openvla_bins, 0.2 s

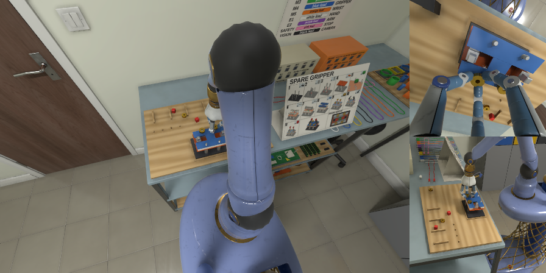R 45 -45 765, 0 54 84, -99 12 -8, 19, tips 0 -18 146, 15 8 146, -15 9 146. Base. Head -15 57. Camera 729, 0 -54 -84

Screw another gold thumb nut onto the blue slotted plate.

127 128 128 128 176 202 8 128 128 128 128 128 128 128 128 128 128 128 128 128 128
